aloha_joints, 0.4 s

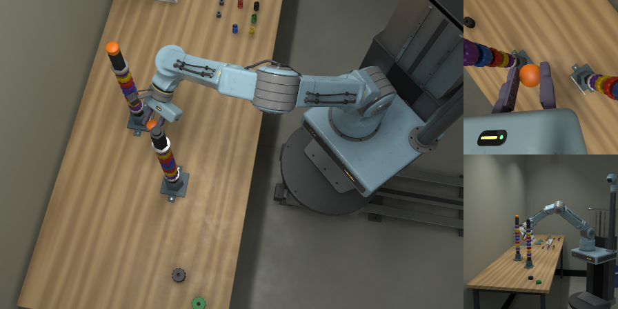R joints 8 48 -50 95 -65 -78 -90, 609 -311 954, 67 18 -72, 25 -97 -1, 30. Torso joints 477. Base. Camera 760 268 2211, -21 -27 -94, -80 60 1
[0.145, 0.844, -0.881, 1.657, -1.143, -1.369, -1.567, 0.42, 0.477, 0.000, 0.000, 0.000]

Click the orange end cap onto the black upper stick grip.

[0.091, 0.673, -0.936, 1.624, -1.307, -1.465, -1.410, 0.28, 0.477, 0.000, 0.000, 0.000]
